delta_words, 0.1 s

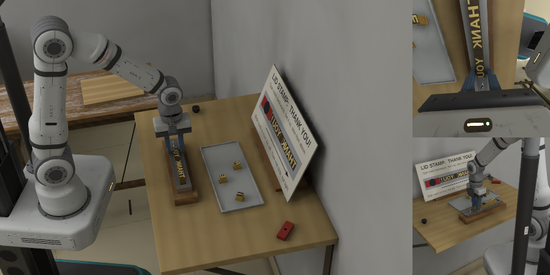R -158 1178 1353, 0 100 0, -98 0 -19, 28. Camera 1242, -3 64 77, 100 5 0

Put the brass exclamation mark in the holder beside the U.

R up 5
